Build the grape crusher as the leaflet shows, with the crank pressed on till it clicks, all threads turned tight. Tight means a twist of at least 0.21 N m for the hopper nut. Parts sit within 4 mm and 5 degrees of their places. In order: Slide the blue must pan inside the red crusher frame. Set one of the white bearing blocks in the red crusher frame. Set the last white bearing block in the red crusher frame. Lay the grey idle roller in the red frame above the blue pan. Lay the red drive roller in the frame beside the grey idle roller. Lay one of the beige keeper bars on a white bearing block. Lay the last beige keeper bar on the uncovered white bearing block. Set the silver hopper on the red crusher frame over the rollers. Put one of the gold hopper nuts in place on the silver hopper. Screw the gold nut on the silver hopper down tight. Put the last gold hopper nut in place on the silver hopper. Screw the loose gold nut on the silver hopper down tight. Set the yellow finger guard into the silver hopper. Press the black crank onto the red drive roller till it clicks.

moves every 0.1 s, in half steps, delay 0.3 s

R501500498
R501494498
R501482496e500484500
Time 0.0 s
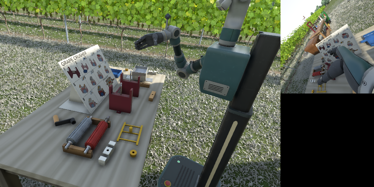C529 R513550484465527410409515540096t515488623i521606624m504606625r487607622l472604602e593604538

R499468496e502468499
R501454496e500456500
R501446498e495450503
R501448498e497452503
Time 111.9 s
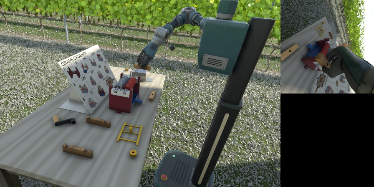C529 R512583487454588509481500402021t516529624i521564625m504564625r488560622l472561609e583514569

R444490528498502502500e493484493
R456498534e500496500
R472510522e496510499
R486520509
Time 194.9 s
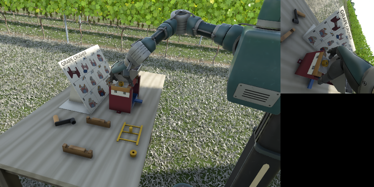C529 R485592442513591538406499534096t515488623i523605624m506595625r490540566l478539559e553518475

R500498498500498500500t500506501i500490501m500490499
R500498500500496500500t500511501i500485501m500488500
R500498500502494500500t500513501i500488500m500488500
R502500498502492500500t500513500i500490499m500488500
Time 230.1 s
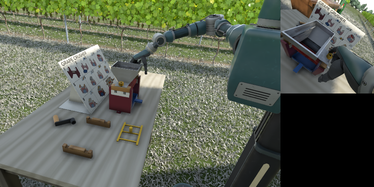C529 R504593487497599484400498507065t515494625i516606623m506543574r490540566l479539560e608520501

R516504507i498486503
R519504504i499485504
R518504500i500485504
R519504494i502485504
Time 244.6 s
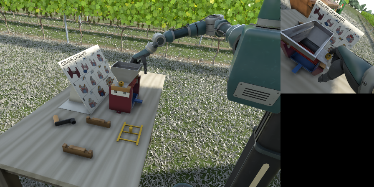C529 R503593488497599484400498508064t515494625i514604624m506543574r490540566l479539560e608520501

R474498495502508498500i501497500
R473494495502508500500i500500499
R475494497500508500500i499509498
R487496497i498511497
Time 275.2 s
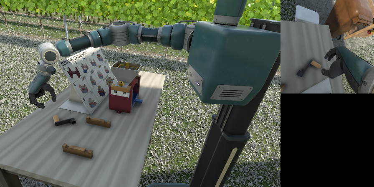C529 R406611408525595520419532450037t514521624i524573625m506573625r490540566l478539560e482537452

R504512501501500498500
hold
hold
hold
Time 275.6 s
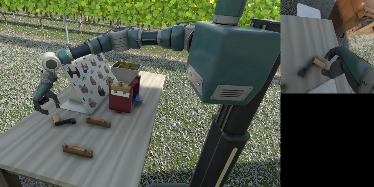C529 R407619410529594518420534451037t514521624i524573625m506573625r490540566l478539560e482541451

hold
hold
hold
R503496499
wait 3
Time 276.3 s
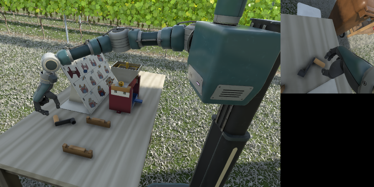C529 R407619410529594518420534451037t514521624i524573625m506573625r490540566l478539560e482541451

R506520500502498501500
R511540499504496501500
R513550500506496500500
R511546499
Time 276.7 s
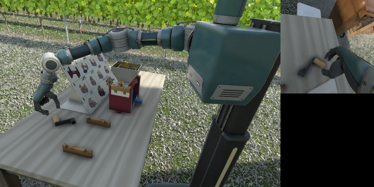C529 R407620411529594519420534451037t514521624i524573625m506573625r490540566l478539560e482542451

R508536501
R506526500
R503512499
hold
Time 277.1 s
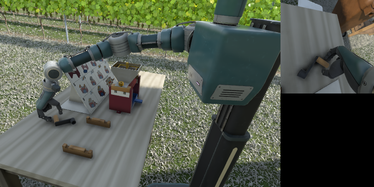C529 R409630411529593522421536451037t514521624i524573625m506573625r490540566l478539560e483547449

hold
Ri500503501
Rt501503500i500499501m500497500
R506506500503500499500t501508500i500494501m500492500
Rt500512500i500489500m500488500
Rt500511500i500490500m500488500
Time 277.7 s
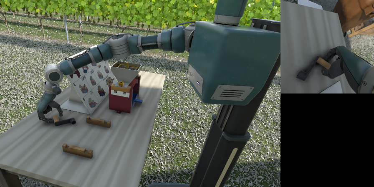C529 R408631411528594521421535450035t514521624i524570625m506573625r490540566l478539560e483548448

R506502502t500504500i500495500m500495500
Rt501505498i500497499m500498499
Rt502518494i499492497m500493496r500500498l500501498
Rt503529489i498487495m499488494r500500497l501500497
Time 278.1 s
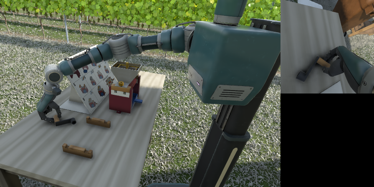C529 R408631411528593522421535450018t515529625i524561626m506561626r490540566l478539560e483548448

Rt503531487i497485494m499486493r500500497l501501497
Rt503531487i497484494m499486493r500500497l501501497
Rr500500497
Rr500500497l500500498
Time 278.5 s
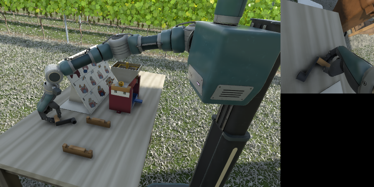C529 R409631411529593522421536450015t515531624i524561625m506561625r490540564l479539557e483548448

Rr500500497l500500498
R504496499
R505474497501504503500r500501497l500501498e499476510
R506446496504510506500
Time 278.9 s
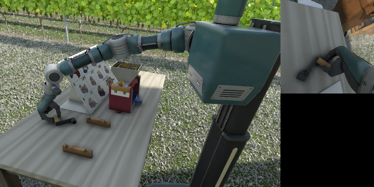C529 R409631411529593522421536451015t515531624i524561625m506561625r490540560l479540554e483548448

R507430492508520509500
R511434491511528512500r500501499l500501499
R514438490510532514500
R523438489511532512500
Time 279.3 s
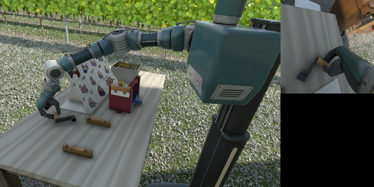C529 R409622410527594522416534458015t515531624i524561625m506561625r490541557l478541552e483540452

R544432489509532510500r500501499
R564426492506530508500
R580430495501524504500e522450541
R587436498498516499500e529452546
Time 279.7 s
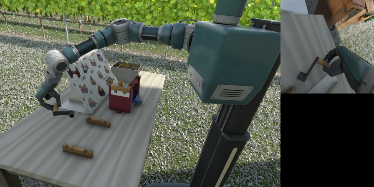C529 R414609409523594524406528481015t515531624i524561625m506561625r490542557l478542551e484530458

R594442498497510497500
R596446498494506494500
R597448501492504493500
R597448505492504493500
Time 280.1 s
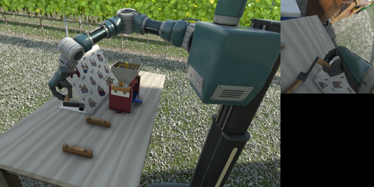C529 R432596409524595520404525493015t515531624i524561625m506561625r490542556l478542551e490520468

R595448511492504491500e547480549
R590444520491504490500e556478553
R577438534489508490500
R562434553489510490500
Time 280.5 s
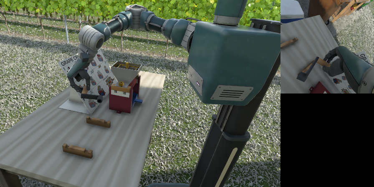C529 R452585410528595514404529495015t515531624i524561625m506561625r490542556l478542551e500516479

R538432570490512492500
R517436582490512492500
R496442587492514493500
R480448590494514494500
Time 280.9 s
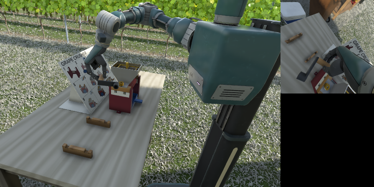C529 R465571421533594504406533499015t515531624i524561625m506561625r490542556l478542551e515514491

R469450591494514494500
R466454590494514494500e528498511
R466456590495514496500t504530488i497483494m499486494e521492507
R466460590497514497500
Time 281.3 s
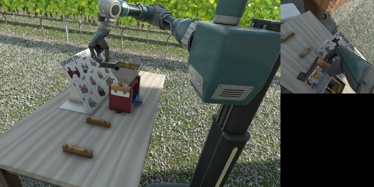C529 R462560440537593495408538507015t515531624i524561625m506561625r490542556l478542551e527516498

R466470583496512499500
R466482575496508499500
R470494564498506499500
R477498549501504498500
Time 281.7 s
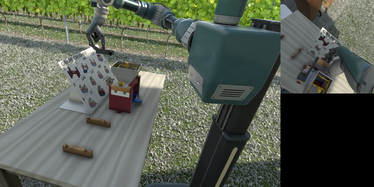C529 R454552459539591488410541515015t515531624i524560626m506560625r490542556l478542551e530515499

R489500528
hold
hold
hold
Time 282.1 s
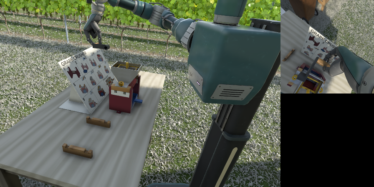C529 R448552470540590485411542517015t515531624i524560626m506560625r490542556l478542551e529515498

hold
hold
R501498496
hold
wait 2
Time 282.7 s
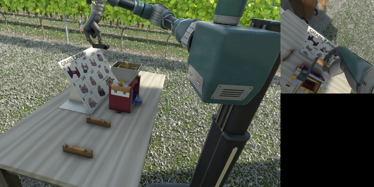C529 R448552470540591486411542517015t515531624i524560626m506560625r490542556l478542551e529515498

B498497495
B492490482
Ri497483493 B483480464
B476470448
B471465439
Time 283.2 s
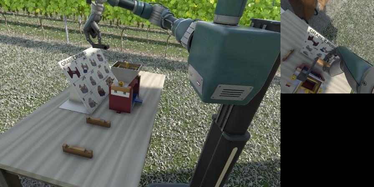C529 R449552471540591486411542518015t515531624i524560626m506560625r490542556l478542551e532515501

B471465438
B474469445
R494498485500500500500 B481477459
R493498487 B490488478
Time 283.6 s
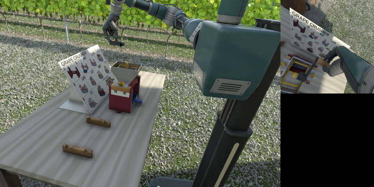C529 R476552504537591479415542532015t515531624i524560626m506560625r490542556l478542551e565515520

hold
hold
hold
R504500504
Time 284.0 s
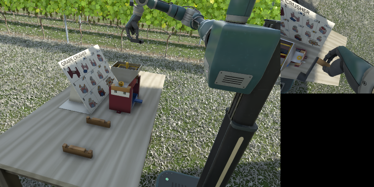C529 R497551522534591475418542540015t515531624i524560626m506560625r490542556l478542551e581515528

hold
hold
hold
hold
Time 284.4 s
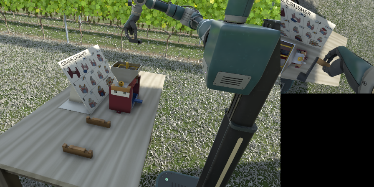C529 R494552520535591475418542540015t515531624i524560626m506560625r490542556l478542551e580515527

hold
hold
R500524502502496500500
R496552508504492500500
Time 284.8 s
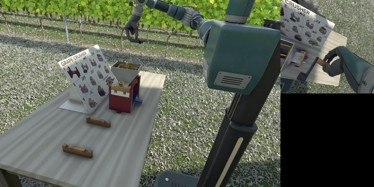C529 R495552521534591475418542540015t515531624i524560626m506560625r490542556l478542551e580515527

R491574512504490500500t505531487i496482492m500487494
R489586511504488502500
R490594507506486502500
R490596501506484502500
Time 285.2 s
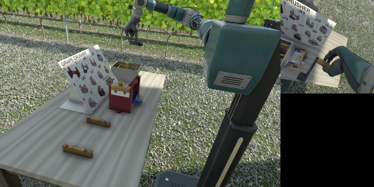C529 R494559522535591478417541538015t515531624i524560626m506560625r490542556l478542551e580517528

R488596493506484502500e486516499
R489592485506484502500e484516499
R491582483506486502500e482518499
R493574486506488502500e484518497
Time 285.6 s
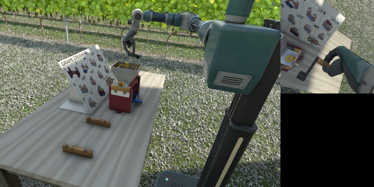C529 R491579524536592485413539529015t515531624i522560625m507560625r490542556l478542551e578522528

R495562488504490502500e484512497
R497550488504492502500
R496534492504494502500
R498526494502494500500
